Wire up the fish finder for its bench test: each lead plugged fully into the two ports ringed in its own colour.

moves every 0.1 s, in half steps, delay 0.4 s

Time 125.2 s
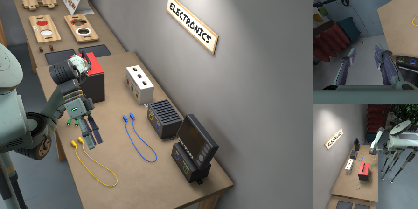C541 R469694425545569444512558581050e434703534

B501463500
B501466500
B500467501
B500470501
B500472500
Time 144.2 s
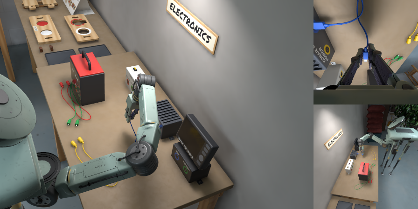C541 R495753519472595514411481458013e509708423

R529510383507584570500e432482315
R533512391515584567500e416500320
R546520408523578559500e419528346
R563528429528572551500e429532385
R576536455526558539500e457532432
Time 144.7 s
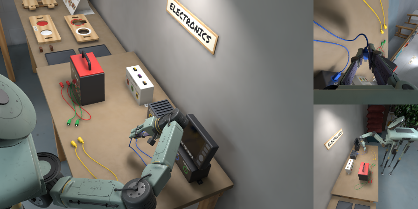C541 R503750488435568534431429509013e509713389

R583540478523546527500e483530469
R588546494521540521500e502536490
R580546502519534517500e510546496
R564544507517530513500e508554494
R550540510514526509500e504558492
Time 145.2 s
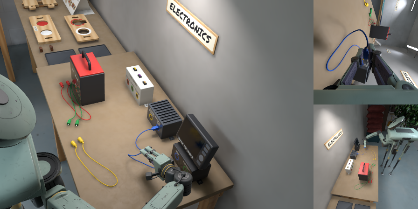C541 R518757469449527582480404519013e491717354

R537538514512522507500
R531536513510520504500
R518522509
hold
R500498500500500500500
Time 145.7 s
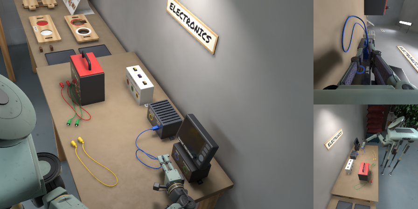C541 R535768471471507595496400507013e493730353

R498500500
R502500500
R510502504
R518502507502500500500
R520502509
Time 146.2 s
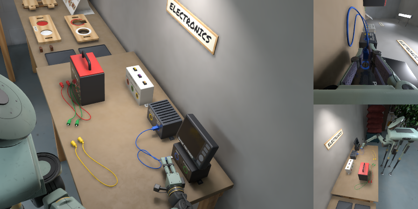C541 R539772472478504597499400503013e493737352

R520500507
R518500509
R516500507
R512500507
R514502507
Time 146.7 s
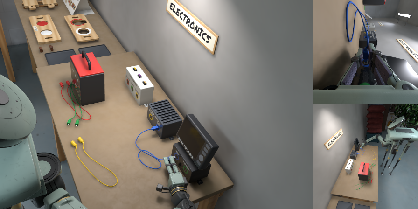C541 R542772473478502597499400502013e495738354

R516502507
R516502507
R518502509
R522502509
hold
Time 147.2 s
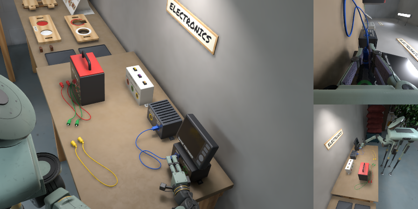C541 R545772474477502597499400502013e497739356

R520502509
hold
hold
R506500502500504500500
R500500500500500500513
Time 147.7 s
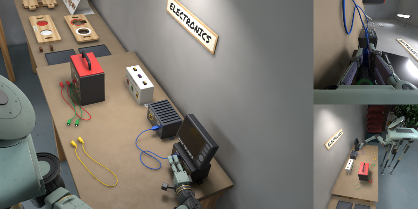C541 R546772475476502597499400502013e498739358

R498500500
hold
hold
R498498494
R487492471498504500500
R475478445494504500500
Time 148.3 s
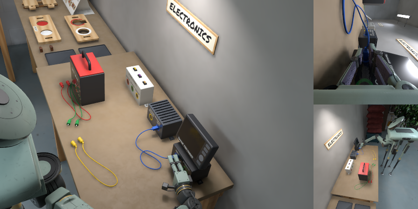C541 R546772475475502597499400502020e499739358

R455454434488498495500
R441430439480484489524
R426414447473456481500
R418408450467426474500
R418416460467402468500
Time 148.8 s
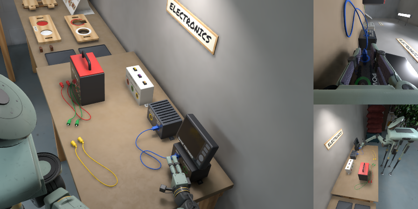C541 R544770470477504597499400504026e494736353

R421430470472390463500
R425452487478386457500
R424468502486386453500e551474602
R425488521496388452500e544486594
R426502533504388452500e534484592
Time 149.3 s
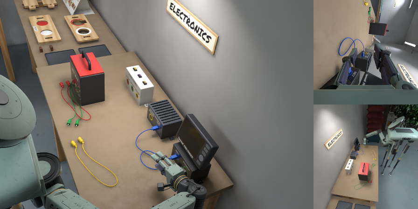C541 R526750456442531575474405519049e490709358

R426510543514388455500e534502584
R426512547522386457500e531512573
R432514545530388465500e525512565
R434512543531390473500e519508561
R436512541535388482500e513504555
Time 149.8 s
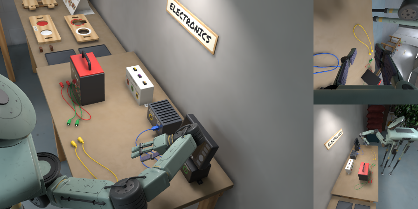C541 R507744457426567500435427480050e501701382

R440512539535388490500e512508547
R444512535530388497500
R448512532526386503500e512518545
R453512528520384507500e508512540
R455512524516382509500e506510538
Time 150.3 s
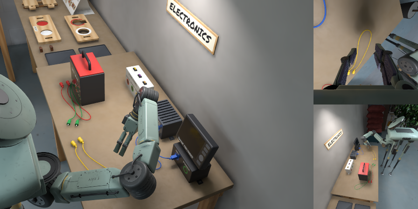C541 R488747468470589466475459412050e507703399

R461512522510384510500e501498532
R463512520506382508500e501500532
R465512516504382506500e497494524
R467512515502384506500e503508522
R467512515500382506500e499502516
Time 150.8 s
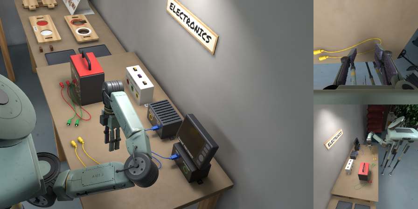C541 R475750476501596473566479428050e509706411

R465512518500380506500e501506514
R465512518498380506500e502504508
R465512516498380506500e508518508
R465512516496380506500e508518504
R465512514496382504500e510526506
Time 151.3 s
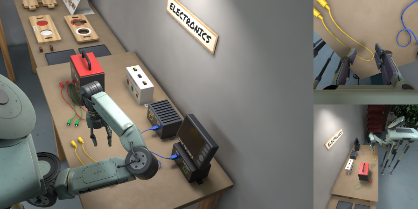C541 R466753480518597487597485521050e509706417

R465512514496382504500e506524506
R465512516494382502500e510526508
R465512516494382502500e506520508
R463512516494380500500e511538521
R463512514496380500500e507532518
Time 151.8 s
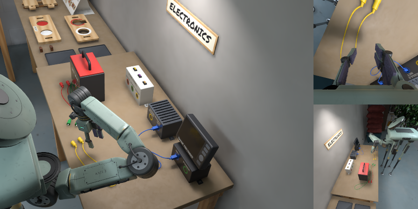C541 R457756485518598505529490595050e510710420

R463514514496380498500e507534524
R465512514496382496500e504540536
R463512514496378496500e506556548
R463512514498378496500e500536540
R465512514498382496500e496520536
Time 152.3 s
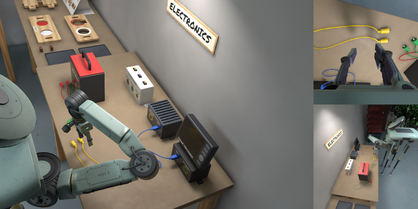C541 R448759489506599514431494573050e512717423

R467510513500392496500e494524540
R473508511500410496500
R484506507502444498500
hold
hold
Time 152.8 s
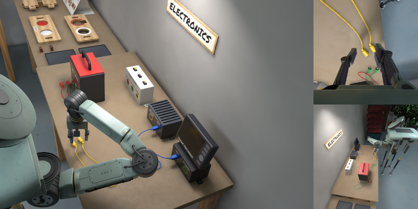C541 R439762492495599513403498477050e512725433

hold
R498512502500496500481
R496526504500492498500
R496534506498488498500
R496534506500488500500
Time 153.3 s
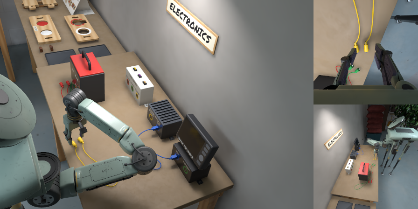C541 R435764494491599511421500438050e512730439

R496534506500490500500
R494536504500494500500
R496536504500496500500
R496536504
R498522502
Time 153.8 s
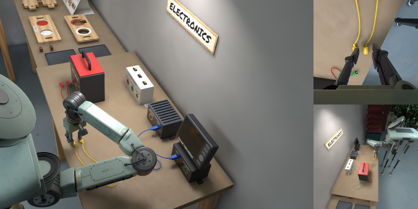C541 R434770495491599509426500433032e511734440

hold
hold
R500500500500500500469
hold
hold
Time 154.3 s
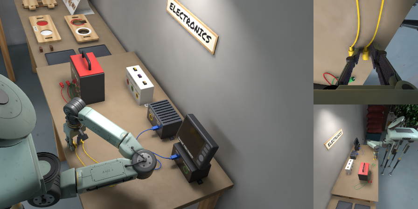C541 R433778496491599509428500430031e511739441

hold
hold
hold
hold
hold
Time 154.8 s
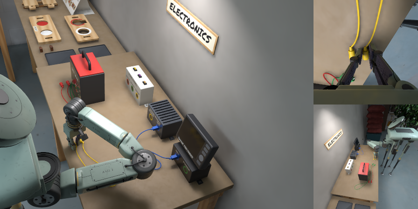C541 R433778496491599509428500430017e511739441

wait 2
R502468500500502500500
R506434502500506500500
R523412513500518500500
R547414526500536500500
R572426541500556500500
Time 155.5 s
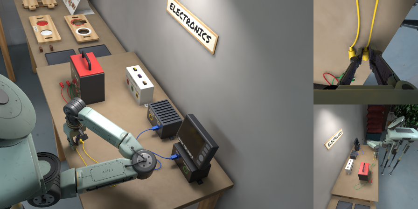C541 R433778496491599509428500430016e512739441

R594440552500574498500
R607460559498586498500e498430456
R619472564498592498500e492424460
R621484566500594498500e489440475
R625496568502598498500
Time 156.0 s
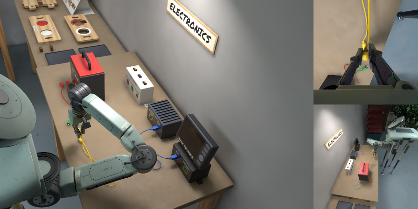C541 R442759500493599511414500450016e511727438

R621512568502596498500
R621524566500596498500
R619536564500590498500
R609544559502580498500
R590548548502558498500
